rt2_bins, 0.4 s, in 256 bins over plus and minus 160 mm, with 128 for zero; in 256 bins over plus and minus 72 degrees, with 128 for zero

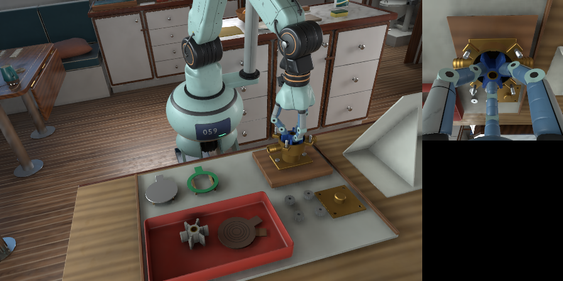R 442 136 122, 0 0 -100, 51 86 0, 20, tips 0 -18 146, 15 9 146, -17 9 147. Base. Camera 1073 -208 593, -81 15 -56, 24 97 -8

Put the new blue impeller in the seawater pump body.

0 128 128 119 128 128 128 246 128 128 128 128 128 128 128 129 127 128 128 128
